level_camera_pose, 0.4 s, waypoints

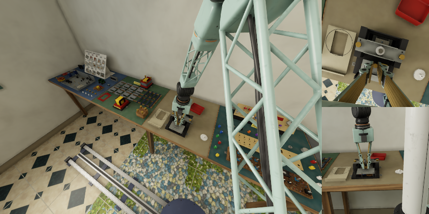R 145 719 521, 1 100 0, 94 -1 -35, 16. Camera 782, 0 72 70, 100 0 0
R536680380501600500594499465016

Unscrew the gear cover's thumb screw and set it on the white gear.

R536679381500600500595500530009
